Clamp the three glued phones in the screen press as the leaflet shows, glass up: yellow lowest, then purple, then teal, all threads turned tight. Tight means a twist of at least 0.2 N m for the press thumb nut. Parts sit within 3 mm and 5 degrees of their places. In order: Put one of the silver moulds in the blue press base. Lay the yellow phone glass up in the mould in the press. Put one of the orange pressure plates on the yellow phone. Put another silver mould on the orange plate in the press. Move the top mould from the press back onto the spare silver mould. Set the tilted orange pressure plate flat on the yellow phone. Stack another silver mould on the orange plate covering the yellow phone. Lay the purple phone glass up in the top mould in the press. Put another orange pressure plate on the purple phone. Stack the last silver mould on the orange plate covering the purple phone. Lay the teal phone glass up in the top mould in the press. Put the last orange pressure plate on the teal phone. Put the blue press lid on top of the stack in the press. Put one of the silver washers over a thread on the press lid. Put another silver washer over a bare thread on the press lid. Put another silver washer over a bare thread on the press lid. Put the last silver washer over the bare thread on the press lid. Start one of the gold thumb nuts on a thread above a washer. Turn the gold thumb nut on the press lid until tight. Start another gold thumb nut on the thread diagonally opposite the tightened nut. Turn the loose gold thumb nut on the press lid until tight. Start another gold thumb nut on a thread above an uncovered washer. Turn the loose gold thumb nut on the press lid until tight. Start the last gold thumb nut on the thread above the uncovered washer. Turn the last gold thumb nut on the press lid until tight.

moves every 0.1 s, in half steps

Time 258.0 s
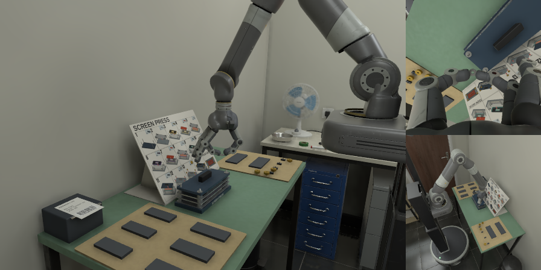C515 R516588514500600500402500480010t500481658i530600674m500515659r470600674e565436488

R424500422500484500500
R425500426500484502500
R424500424500486502500
R424500422500486500500
R424500422498488500500
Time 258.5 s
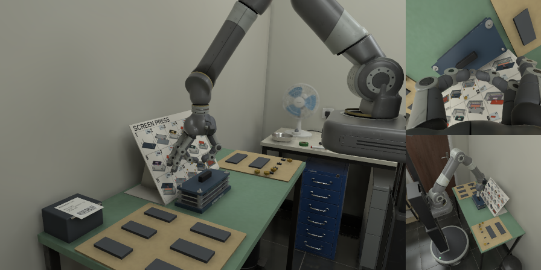C515 R495588493501600500406501466010t500481658i530600674m500515659r470600674e555441478

R426506426498490502500
R431518431500490502500
R448530447
R472540472
R491534491
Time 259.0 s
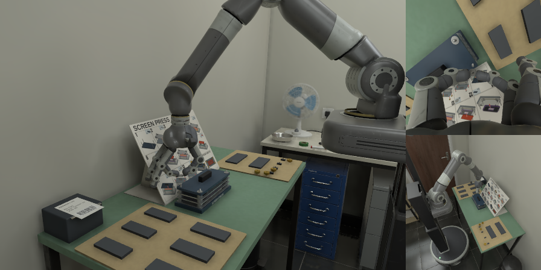C515 R481595479501600500408501461010t500481658i530600674m500515659r470600674e545450471

hold
R500500500
hold
R500500500
hold
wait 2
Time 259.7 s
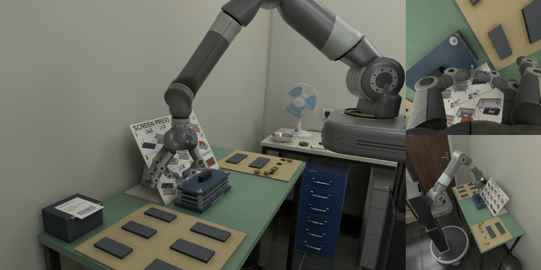C515 R481596479500600500408500461010t500481658i530600674m500515659r470600674e544451471

R500508500
R500518502
R500520502
R500516500m500496499
R500512500
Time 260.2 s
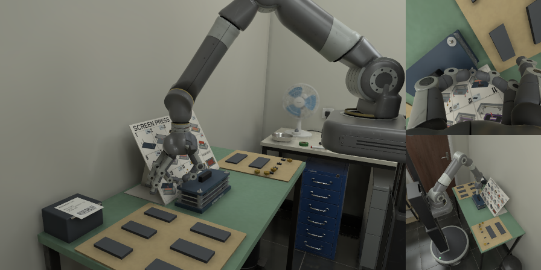C515 R481600479500600500408500461010t500481658i530600674m500515660r470600674e542453471

R500510500
R500510500
R502510500
R502510500t500503499m500496498
R500508500
